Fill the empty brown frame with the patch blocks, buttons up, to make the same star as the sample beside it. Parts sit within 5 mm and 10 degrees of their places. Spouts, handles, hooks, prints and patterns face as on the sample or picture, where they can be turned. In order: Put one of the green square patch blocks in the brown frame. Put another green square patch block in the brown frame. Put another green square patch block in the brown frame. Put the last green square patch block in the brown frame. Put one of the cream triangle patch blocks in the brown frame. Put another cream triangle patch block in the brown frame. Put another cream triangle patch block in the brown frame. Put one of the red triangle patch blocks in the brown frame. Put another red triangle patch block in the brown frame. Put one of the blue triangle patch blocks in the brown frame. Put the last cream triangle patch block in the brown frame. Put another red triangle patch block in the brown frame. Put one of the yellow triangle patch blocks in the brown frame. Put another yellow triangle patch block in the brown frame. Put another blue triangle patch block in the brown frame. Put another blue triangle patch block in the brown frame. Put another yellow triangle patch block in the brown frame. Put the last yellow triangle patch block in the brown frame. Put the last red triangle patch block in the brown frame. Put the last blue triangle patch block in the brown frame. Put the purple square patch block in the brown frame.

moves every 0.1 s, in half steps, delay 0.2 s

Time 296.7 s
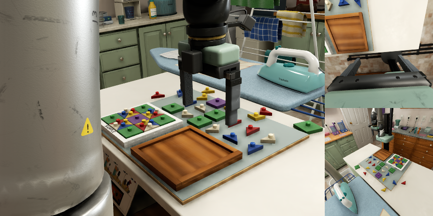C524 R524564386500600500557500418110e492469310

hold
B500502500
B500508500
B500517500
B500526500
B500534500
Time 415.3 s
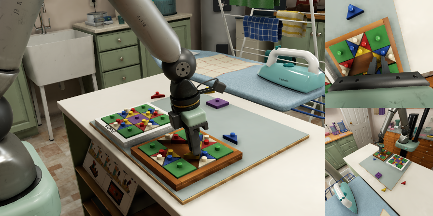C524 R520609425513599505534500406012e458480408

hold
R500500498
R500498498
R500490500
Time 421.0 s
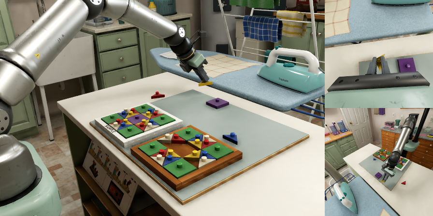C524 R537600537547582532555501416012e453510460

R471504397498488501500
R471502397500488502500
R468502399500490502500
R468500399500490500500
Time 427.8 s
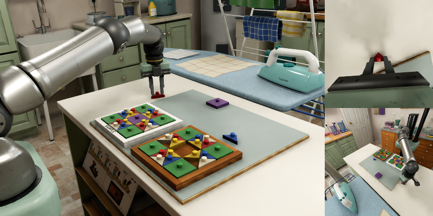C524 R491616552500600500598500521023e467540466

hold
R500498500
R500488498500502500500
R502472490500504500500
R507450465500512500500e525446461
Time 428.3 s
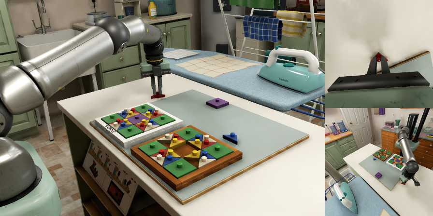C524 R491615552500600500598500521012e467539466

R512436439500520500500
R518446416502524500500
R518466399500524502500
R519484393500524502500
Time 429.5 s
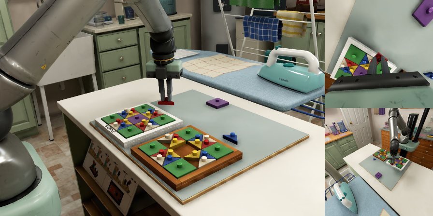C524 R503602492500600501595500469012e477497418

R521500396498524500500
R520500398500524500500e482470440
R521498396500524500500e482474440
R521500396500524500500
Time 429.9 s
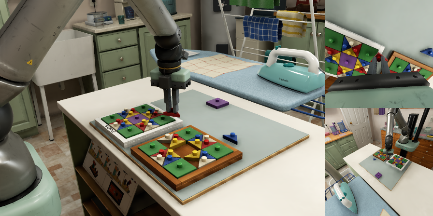C524 R507602469500600500588500452012e473489405

R519500395500524500500
R521500396500524502500
R521500396498524501500
R521500396498524500500
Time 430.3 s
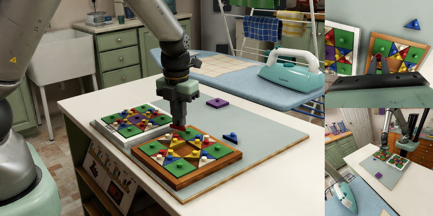C524 R512602446500600501577501437012e468484393

R520500400500524500500
R517502411500524500500e487494462
R514504429498522500500e491498469
R509508457498516500500e498502485
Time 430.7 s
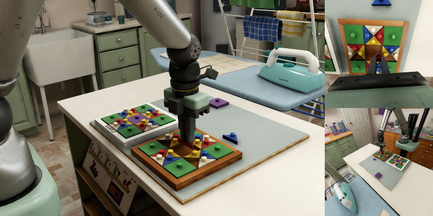C524 R516602424500600501564500423012e463481384

R505510481500508500500e501502496
R501506494500504500500
hold
hold
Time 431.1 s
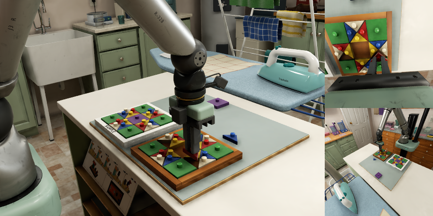C524 R517603418500600500557500418012e463482382

R500512502500498500500
R500522502
R500526500
R500524500
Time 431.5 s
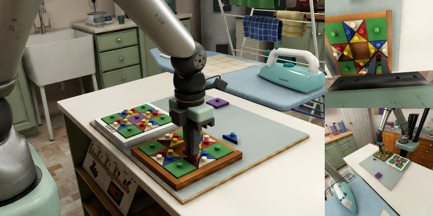C524 R517606418500600500558500419012e465483382

R500518500
R500512500500500500516
hold
hold
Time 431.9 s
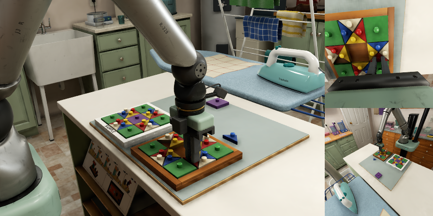C524 R517610418500600500558500418028e467485383

hold
R500498500
R501488502
R507474506
R523456524500498500500
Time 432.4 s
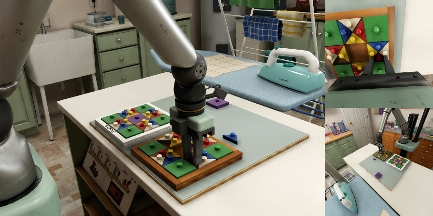C524 R517609418500600500558500418028e467484383

R540448543
R554462562500498500500
R564484572e549534525
R569506576500498500500e564548531
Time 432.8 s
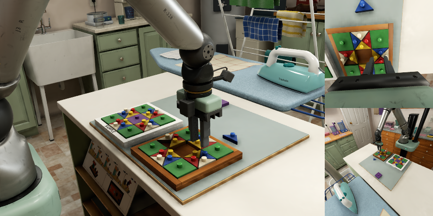C524 R525600427500600500559500419028e468485386

R570522574e567558538
R566534573500498500500
R560538565
R544532546
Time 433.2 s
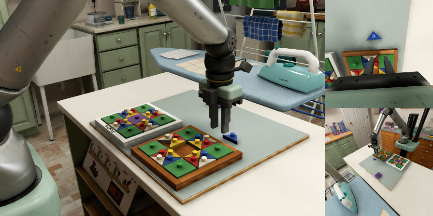C524 R541603443499600500560500420028e482497394

R527520530
R513510514500498498500
hold
hold
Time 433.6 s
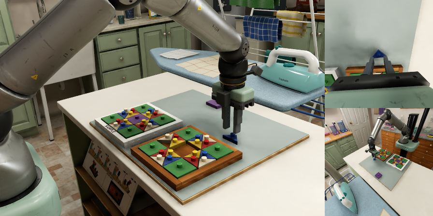C524 R547608451500600500561500421028e488505399

hold
R500510500
R500520500500502500500
R500522500
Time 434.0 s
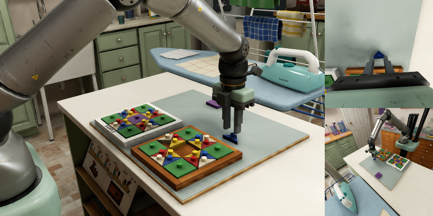C524 R547609451500600500561500421028e488505400

R500518500
R500510500
hold
R500500500
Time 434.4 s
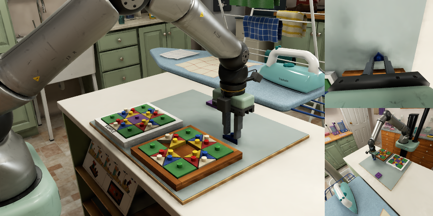C524 R547613451500600500560500420028e490507400

R500500500500500500472
hold
hold
hold
R500494500
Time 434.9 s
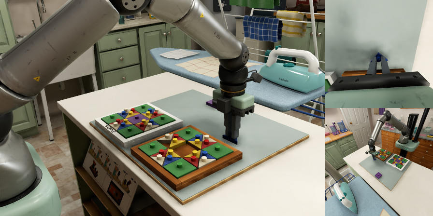C524 R547613451500600500560500420012e490507400

R498482500
R483464496
R457448491500502500500
R433450489
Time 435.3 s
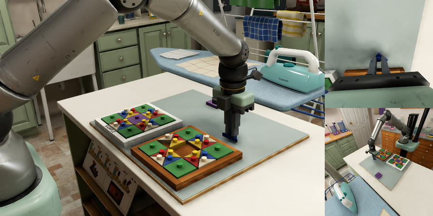C524 R546609450500600500560500420012e487504399

R415470486e448442478
R407488484
R403496483500502502500
R403500483
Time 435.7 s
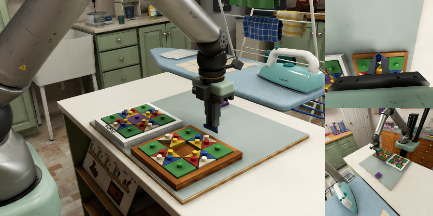C524 R528602447501600500560500420012e476491395

R405500484500502500500
R413500484
R427504487
R449508491500502502500
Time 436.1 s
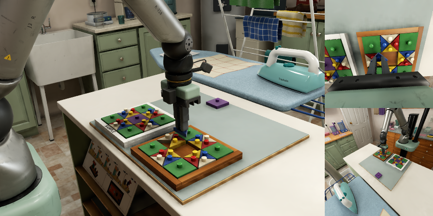C524 R507602444501600500558499419012e463481395

R472508495
R490506498
R498504500
hold
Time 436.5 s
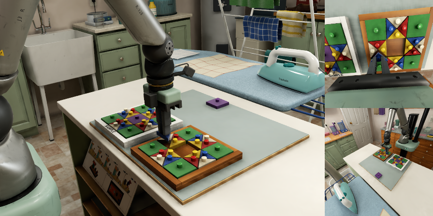C524 R500603442500600500558500418012e459479395

hold
R500512500
R500522500502500500500
R500526500
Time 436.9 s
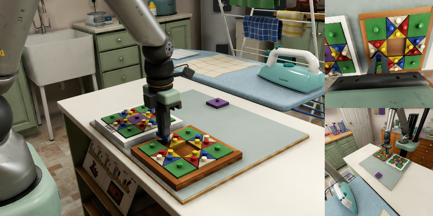C524 R500604442500600500558500418012e460479396

R500524502
R500520502e516510502
R502512500500502500516e511508499
Re504504499
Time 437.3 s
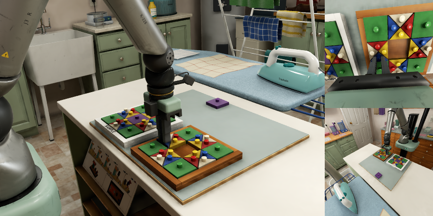C524 R500610443500600500558500418012e464482396

hold
hold
R500498500
R500490500
R500482500
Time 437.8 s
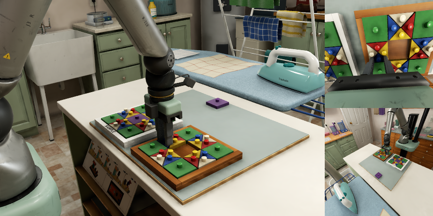C524 R500610442500600501557501418028e464482396

R501478504
R507478512
R524486537500500498500
R540496562501500496500
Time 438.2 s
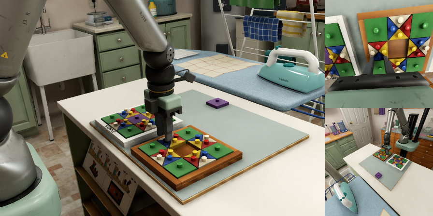C524 R501606444500600501557501418028e462481396

R551502581503500497500
R557500591503500495500
R560500594503500495500e546544545
R560500596503500497500e546548547
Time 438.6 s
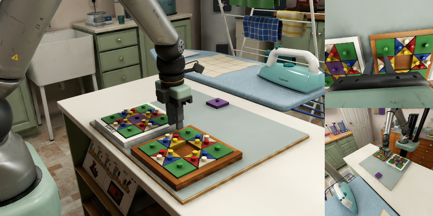C524 R511605460503600502557500418028e470487404

R560500594503502497500e542550552
R558500595503500495500e537552555
R558502595503500495500e533556558
R559502594503500495500e530562561
